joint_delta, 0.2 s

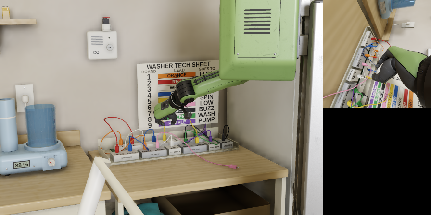R joints -24 61 97 -47 15, 394 -591 158, -1 -76 -65, 99 9 -12, 12, tips 15 28 124, 15 66 125, 6 43 74, -10 40 66. Torso joints 886. Base. Camera 28 1054 542, 23 -96 -19, -97 -23 -1

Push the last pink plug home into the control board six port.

R528469508394517501t499499500i500500500m500500500r500500499
